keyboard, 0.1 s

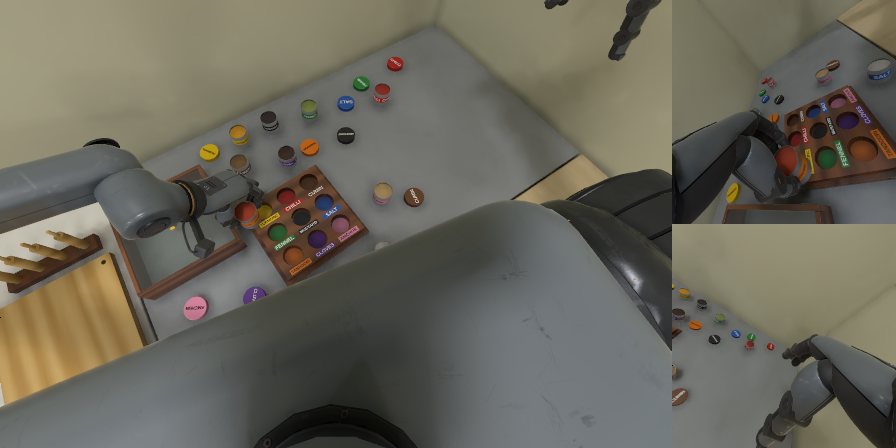R 351 267 406, 0 100 0, -39 0 92, 96, tips 17 -13 122, 29 106 123, 6 107 125, -13 40 67. L -187 536 236, -1 100 1, -56 0 -83, 39, tips 17 -18 124, 26 -74 124, 6 -73 125, -13 -42 57. Base. Head -23 69. Camera 670, 0 93 36, 100 0 0

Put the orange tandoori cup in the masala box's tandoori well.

L> d16 s12 e4 x14
